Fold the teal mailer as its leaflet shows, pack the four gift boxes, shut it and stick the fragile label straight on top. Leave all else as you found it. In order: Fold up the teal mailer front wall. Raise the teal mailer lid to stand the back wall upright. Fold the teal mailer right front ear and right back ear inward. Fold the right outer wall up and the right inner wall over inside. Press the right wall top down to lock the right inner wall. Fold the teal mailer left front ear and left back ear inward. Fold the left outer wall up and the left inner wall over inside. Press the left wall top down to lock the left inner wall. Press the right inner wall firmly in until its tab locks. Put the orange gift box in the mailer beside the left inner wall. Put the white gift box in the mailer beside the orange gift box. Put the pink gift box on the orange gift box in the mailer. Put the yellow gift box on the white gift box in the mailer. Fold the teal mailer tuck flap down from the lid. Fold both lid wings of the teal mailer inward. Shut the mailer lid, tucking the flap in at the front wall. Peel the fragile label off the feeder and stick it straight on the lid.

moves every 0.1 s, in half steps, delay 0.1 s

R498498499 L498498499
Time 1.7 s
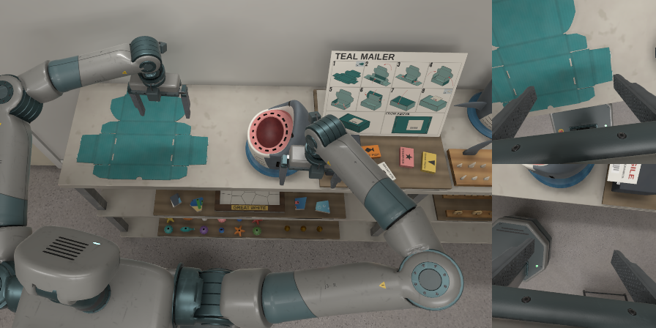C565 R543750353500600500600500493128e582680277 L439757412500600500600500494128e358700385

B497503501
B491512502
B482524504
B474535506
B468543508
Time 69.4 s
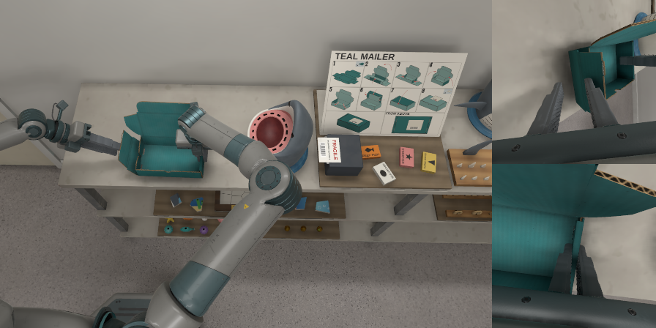C565 R464800395500600506600501497009e516704330 L398788397571570505571429498036e278738348

L556498496501498504500
L553502497500500508500
L546510496500500518500
L540518495500500527500
L530520498501500535500
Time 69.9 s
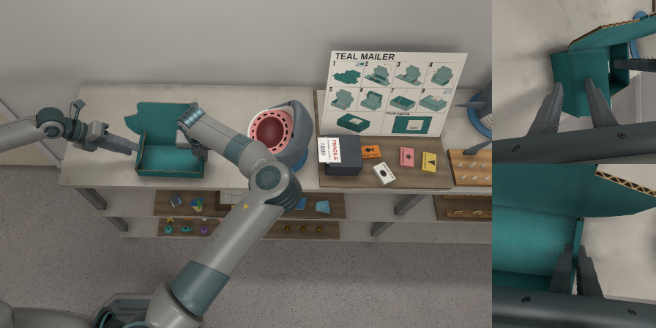C565 R464800395500600507600500497009e516704330 L410788397567574505574433498036e289735353

L518520498503500540500
Re497506505 L510520498502498547500e597438524
Re495498505 L505524497503498551503e608440518
L503528497501498551500e616448516
L503532497501500551500
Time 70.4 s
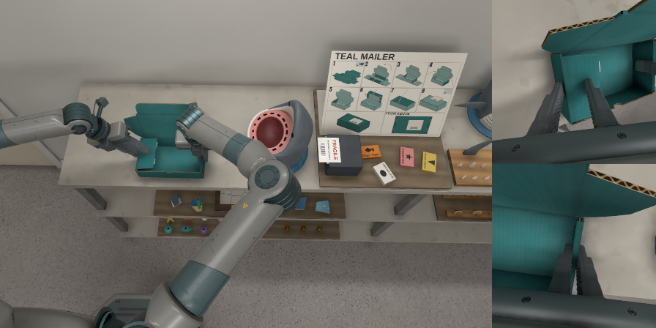C565 R465801395502600506600498497009e516703330 L415793397541591506591459498039e309723359

L500534498500500549500
L495534497502500547500
L491534498502500536500
L487528499502500526489
L484520499
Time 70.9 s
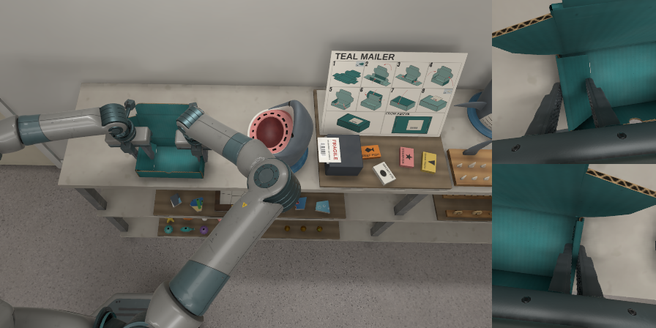C565 R464801395501600507600499497009e515703330 L415800397507600507600493498039e333717360

L485510497501500506490
L485502497
L485498497500500502490
L487494499500500502490
L489490498500500502490
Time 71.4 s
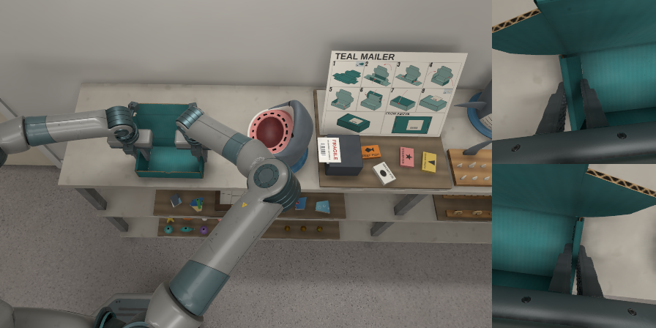C565 R464801395501600507600499497009e515703330 L413801397501600507600499498021e334717360

L491488496501500504490
L493486497501500504491
L495488497500500502493
L500490498500500500495
L500494498500500500500
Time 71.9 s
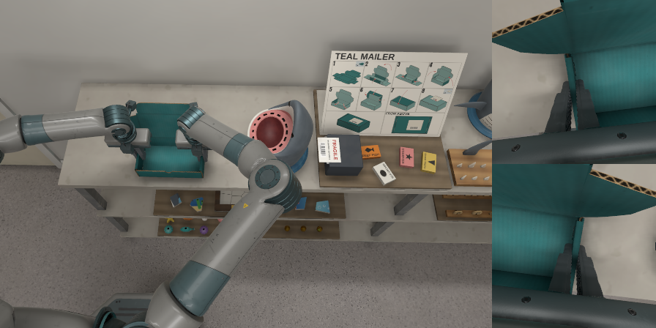C565 R464800395500600507600500497009e516703330 L412799397500600508600500498008e334715360

hold
hold
R497498497500500500512 L500502498
R497494497 L500506498
R498478498 L498506498500500498500
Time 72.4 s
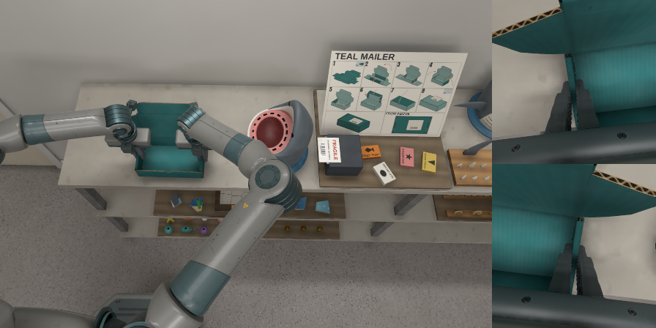C565 R464800395500600507600500497010e516703330 L412799397500600508600501498008e334715360

R498456498
R499438494
R494430489504498499500
R477440478525494501500e523468466
R452452469548488504480e542474448
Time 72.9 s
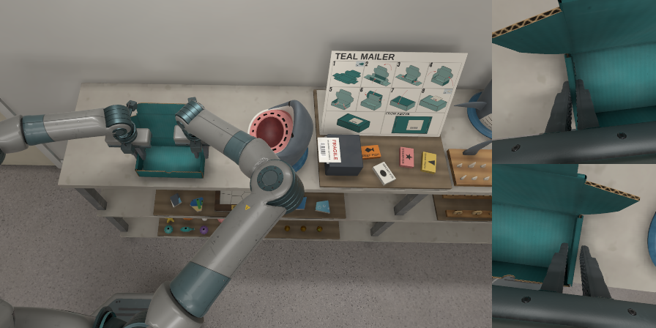C565 R464791395500600507600500497021e517699328 L412800397500600507600500498008e334716360

R431466464565484507500e546488447
R420474468567482508500 L499496496
R413480478567482508500e528542486
R408486489565482508500e518584508
R405490496568482510500e511620522
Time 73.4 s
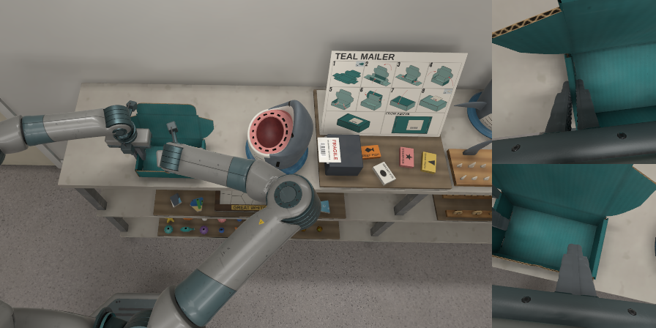C565 R451784389494587549600502509000e525697318 L412800396500600507600500498008e334716360

R403488498568482510500e493628534
R401486497567482508500e479622543
R396490494551488508500e448592562 Le504498499
R394500490e423562578
R396514494e405542582
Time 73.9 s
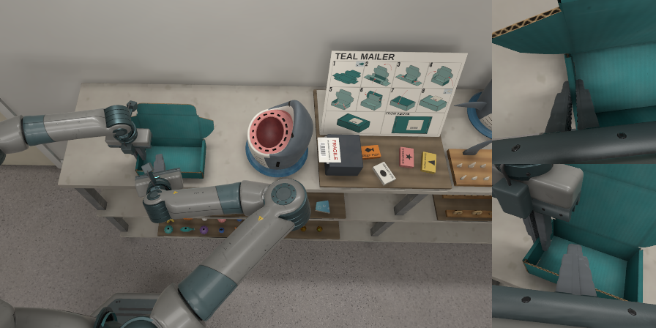C565 R429782388481554582597500523000e523721327 L412800397500600507600500498008e334716360

R407530497e409536573
R437534501
R467532501
R489524498
R497522497
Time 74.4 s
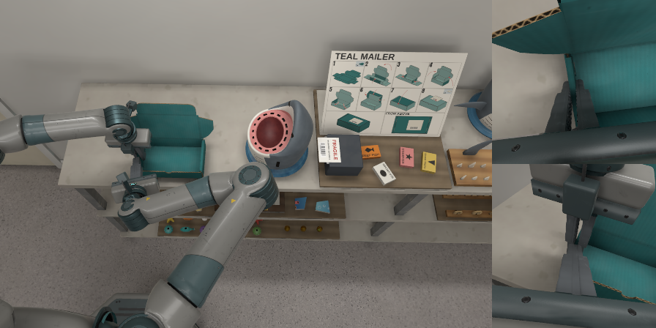C565 R412788388480550584597500523000e506730341 L411800397500600507600500498008e334715360

R499526496
R500530498
R502536498
R503540497
R503542497
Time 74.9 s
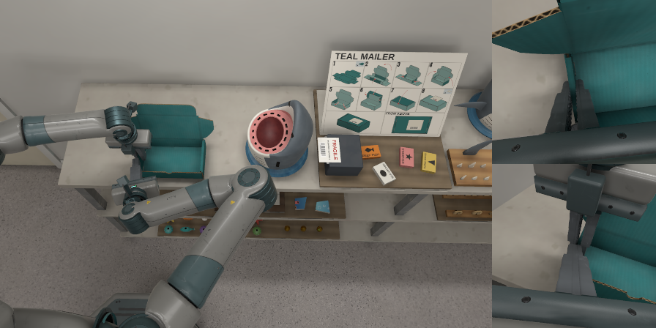C565 R411789388479547586597500523000e505733340 L412801397500600508600500498008e334716360

L498490498500500500510
L500490498500500500505
hold
R503538495 L498500500
hold
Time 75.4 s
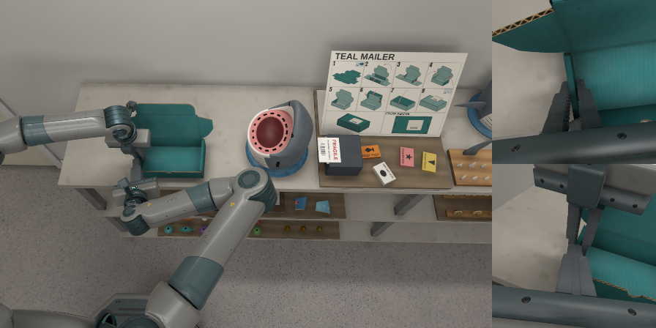C565 R412790388479545587597500523000e506735340 L412800396500600508600500498013e335715360

hold
hold
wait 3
L497500503
hold
hold
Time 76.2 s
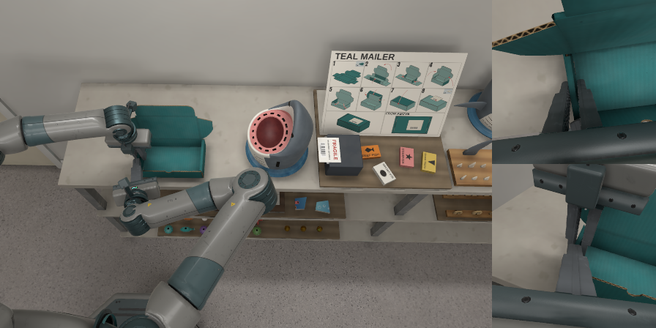C565 R412790388479545587597500523000e506735340 L412800396500600507600500498013e335716360

hold
R501514496e498482502
R507492494e504462499
R538476496489498494500e538448476
R572466495492498491500e571444450
R601470493494500491500e597454426
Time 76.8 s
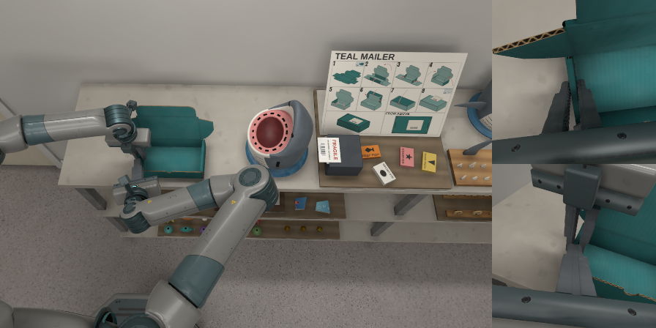C565 R414789388480549585597500523000e507731339 L411801397500600507600500498013e334715360

R610482491496500491500e598464413
R614494496496500493500e598472403
R614498498496500493500e594478396
R615498500496500493500e587482391
R614498498496500493500e578486389
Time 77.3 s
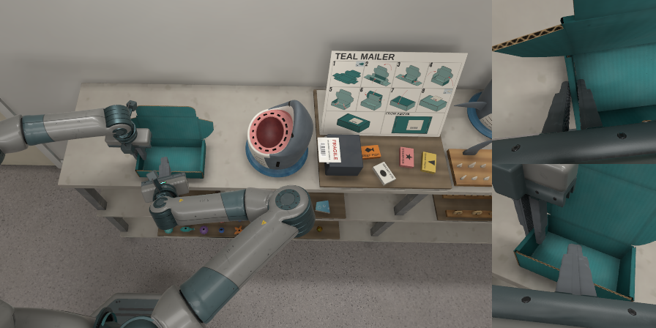C565 R438785387483553583597495524000e529722320 L411800397500600507600500498013e334715360

R613506500496502493500e568492395
R605516502496502493500
R570522503
R533524501499500496500
R506526499
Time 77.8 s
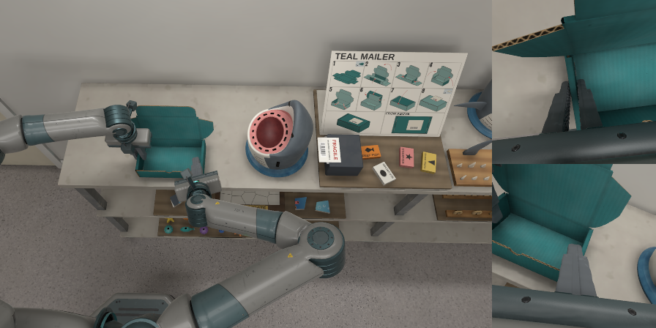C565 R462787387486556581597490524000e543721298 L412800397500600507600500498013e334715360

R498528498
R497528497
R501538496
R503538495
R503536497
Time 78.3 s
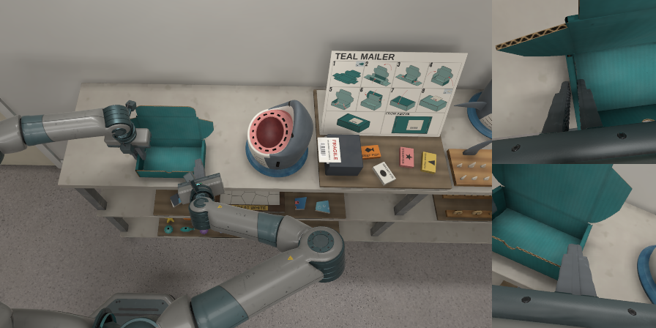C565 R462790387486554583596489524000e543724297 L411800397500600507600500498013e334715360

hold
hold
hold
R503518497
R504504499485502499500e494478510
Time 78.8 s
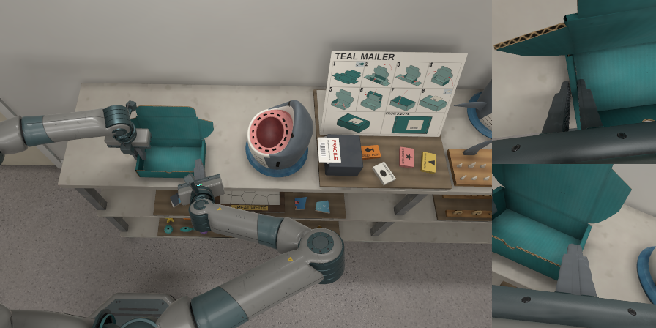C565 R462790387486553584596488524000e543725297 L411800397500600507600500498013e335716360

R506494499471508500500
R506486499457512499500
R506478499447516499524e463408549
R503476505442518498500
R501476512440518499500
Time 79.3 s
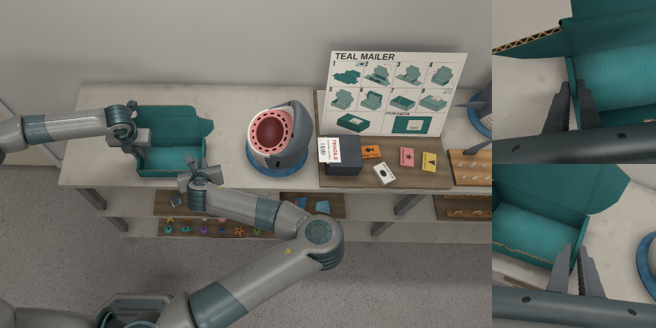C565 R464789388491573568598494519024e541715302 L412800397500600507600500498013e334715360

R502486518436520497500e438438575
R501496524430522499500e423458590
R499508525424522498500
R495514524422522500500
R492524518435520502500
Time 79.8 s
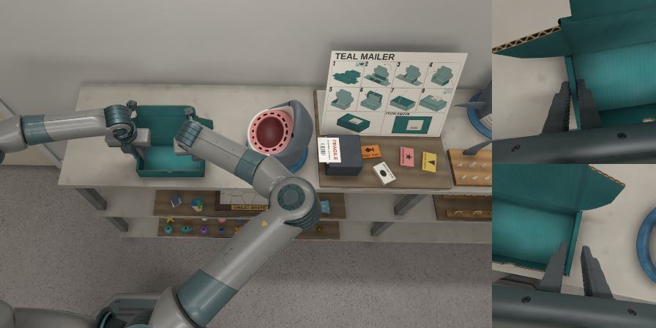C565 R465788394500597523600499505024e526701318 L412800397500600507600500498013e334715360

R493540508461512500500
R496552501
R499554496
R499544496
R500524498
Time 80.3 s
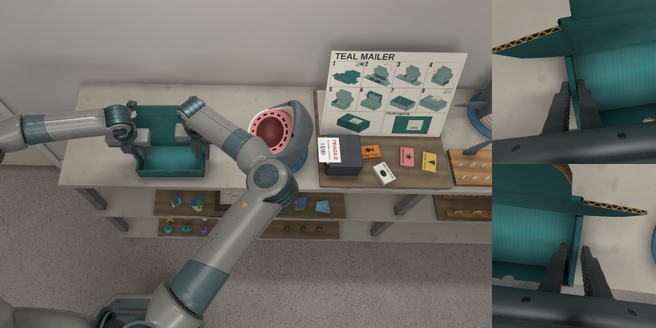C565 R464797395501600499600499498024e515705331 L412800397500600507600500498013e334715360

hold
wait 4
R498498498
hold
hold
R498498498 L496500499492498500540
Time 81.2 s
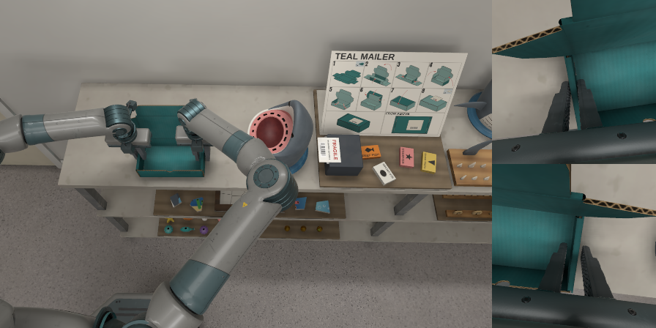C565 R464800395501600500600499498024e515707332 L411800397500600507600500498013e334715360

R498496500500500498500 L492504500485496499540
R500490502500500482500e461480527 L482512502487496499540
R501480506500498461500 L471520500494498499527
R501472506499496449500 L463522500
R501468506499496447500 L465520497
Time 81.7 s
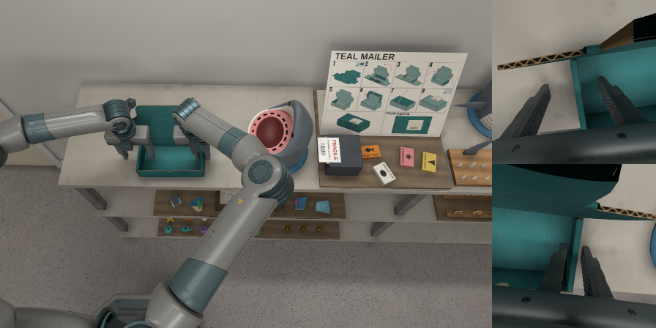C565 R465799396510599500599490498024e510703335 L409802397500600500600500500080e333718360

R503478503500498461500 L477516497
R502488502502500479476 L489512498
R502496500501500494500
hold
R500498498
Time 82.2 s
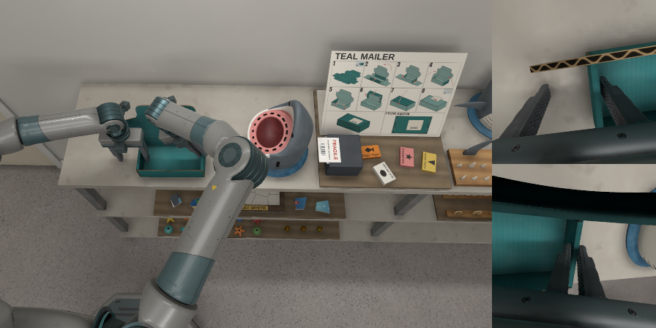C565 R465795397535594500594465500012e497698342 L405806397500600500600500500080e329720360

hold
hold
R500498498500500500500
R498498498500500508500
R498496498500500518500
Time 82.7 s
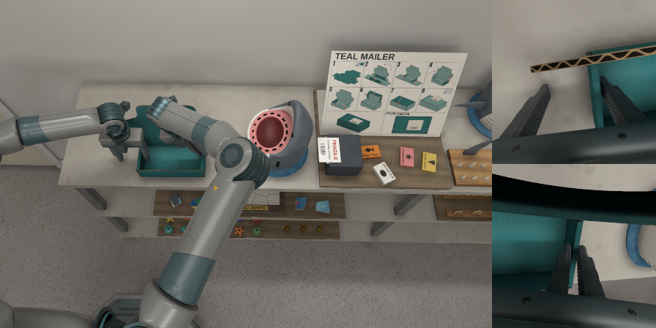C565 R465795397533594500594467500012e498698341 L405806397500600500600500500080e329720360

R498496498501500524500
R499496496500500527500e542512477
R500496498500500527500
R498496498500500527500
R498496498500500527500
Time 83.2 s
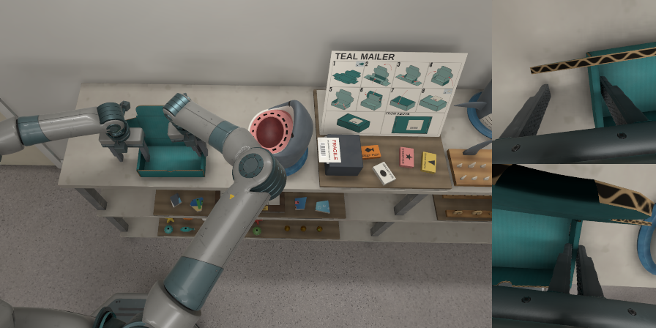C565 R465794397513599500599487500009e507700336 L405806397500600500600500500080e329720360

R498496498502500526500
R498494498500502529500
R498494498502502526500
R498494498500502518500
R498496498500500510500
